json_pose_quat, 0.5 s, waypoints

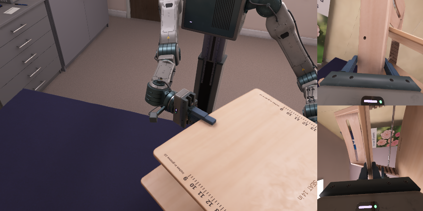R 819 208 525, 29 96 3, 1 3 -100, 11. L 720 547 428, 99 14 -4, 15 -93 35, 75. Camera 1361 283 1067, -68 -30 -67, -42 91 2
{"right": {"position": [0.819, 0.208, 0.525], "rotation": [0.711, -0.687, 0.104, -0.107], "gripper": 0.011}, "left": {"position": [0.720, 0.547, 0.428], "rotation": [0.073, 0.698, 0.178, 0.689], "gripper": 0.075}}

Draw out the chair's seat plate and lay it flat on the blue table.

{"right": {"position": [0.815, 0.205, 0.521], "rotation": [0.710, -0.689, 0.101, -0.103], "gripper": 0.034}, "left": {"position": [0.720, 0.548, 0.428], "rotation": [0.074, 0.698, 0.178, 0.690], "gripper": 0.065}}
